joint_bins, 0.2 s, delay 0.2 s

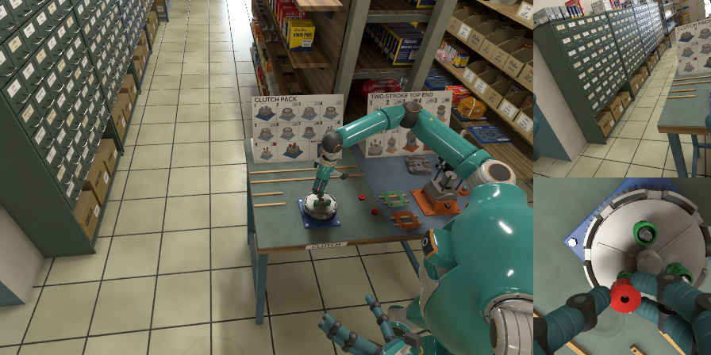R joints 102 59 -91 87 102 -79 -33, 527 -218 109, 1 -2 -100, 17 99 -2, 15, tips 0 -16 145, 12 15 146, -12 17 146. L joints -6 52 53 137 -76 53 -124, 360 335 337, 81 -58 -7, -56 -75 -36, 126, tips 0 75 145, 12 -74 147, -12 -74 147. Torso joints 476. Base. Camera 445 679 1011, 23 -68 -70, -93 -36 4

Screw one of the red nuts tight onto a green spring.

134 128 120 129 133 132 210 1 128 128 128 128 128 128 128 128 128 128 128 129 128 128 128 128 255 128 128 128 128 128 128 128 128 128 128 128 128 128
